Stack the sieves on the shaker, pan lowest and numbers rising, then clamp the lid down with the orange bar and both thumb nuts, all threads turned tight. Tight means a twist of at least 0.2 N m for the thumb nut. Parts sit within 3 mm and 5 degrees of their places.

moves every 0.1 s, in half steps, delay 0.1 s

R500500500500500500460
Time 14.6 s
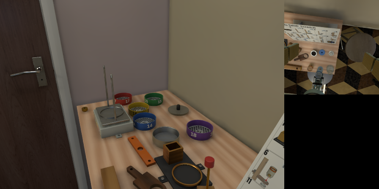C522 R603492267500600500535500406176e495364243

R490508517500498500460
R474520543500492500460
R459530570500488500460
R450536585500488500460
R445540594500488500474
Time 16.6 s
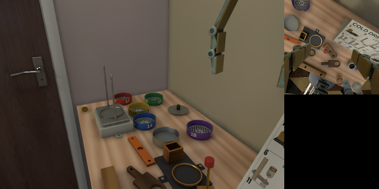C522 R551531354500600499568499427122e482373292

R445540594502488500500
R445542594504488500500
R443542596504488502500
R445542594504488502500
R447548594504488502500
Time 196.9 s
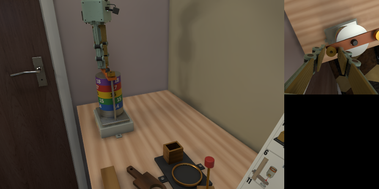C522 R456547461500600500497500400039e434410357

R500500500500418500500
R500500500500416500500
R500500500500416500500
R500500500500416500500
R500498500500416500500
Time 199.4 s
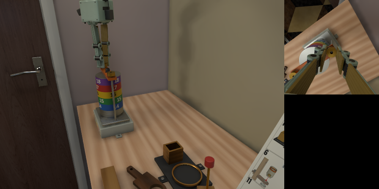C522 R456547461500600500536500593028e435411357

hold
R500500498500522500504
R500500498500556500500
R500500498500578500500
R500500498500586500500
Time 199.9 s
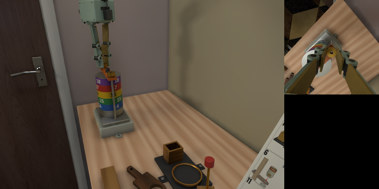C522 R456547461500600500558500582028e435411357

R500500498500586500500
R500500496500576500500
R500500496500556500500
R500500496500538500500
R500500496500532500500
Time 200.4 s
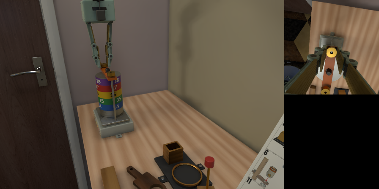C522 R456547461500600500595500531028e435410357

R500500496500532500500
R500500496500532500500
R500500496498530500500
R498500496498530500500
R498500496498548500500
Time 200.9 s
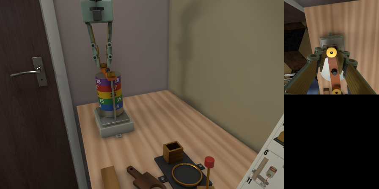C522 R456547461500600500600500508028e435410357

R498500496498570500500
R500500496498578500500
R498500496498562500500
R498500496498542500500
R498500496498534500500
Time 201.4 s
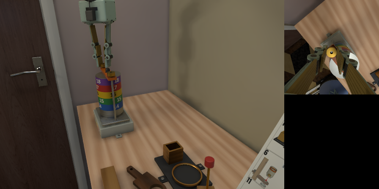C522 R456547461500600501591500458028e435410357

R498500496498532500500
R498500496498532500500
R498500496498532500500
R498500496498532500500
R498500496498532500500
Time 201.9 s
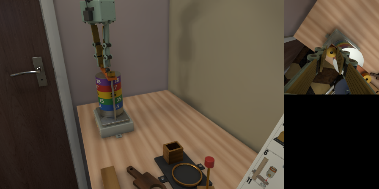C522 R456547461500600501577500436028e435410357

R498500496498532500500
R498500496498532500500
R498500496498532500500
R498500496498532500500
R498500496498532500500
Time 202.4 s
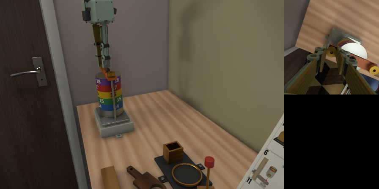C522 R456547461500600501558500419028e435410357

R500500500500498500500
hold
hold
hold
hold
R500500500500534500500
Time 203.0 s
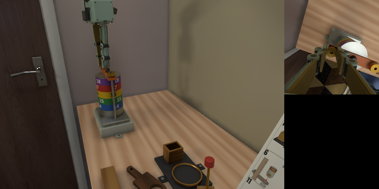C522 R456547461500600501556500417028e435410357

R500500500500568500500
R500500500500584500500
R500500500500586500500
R500500500500586500500
R500500500500588502500
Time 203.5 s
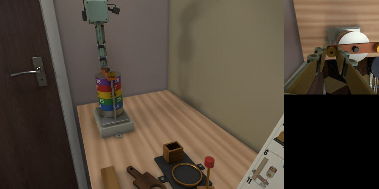C522 R456547461500600501500501400028e435410357

R500500500500572502500
R500500500500540502500
R498500502500516500500
hold
hold
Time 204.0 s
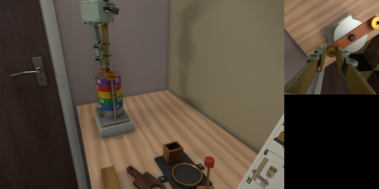C522 R456547461500600500463500407028e435410357

R500500500500500500500
hold
hold
hold
R500500500
hold
hold
hold
R500500500500500500522
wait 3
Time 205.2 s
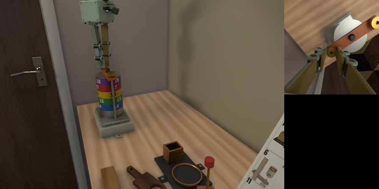C522 R456547461500600500463500407030e435410357

hold
hold
R500498500
R500480500500504500500
R498460502
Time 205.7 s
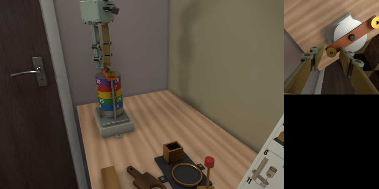C522 R456547461500600500463500407050e435410357

R498440502
R498432498
R499432492
R498434482
R493436467
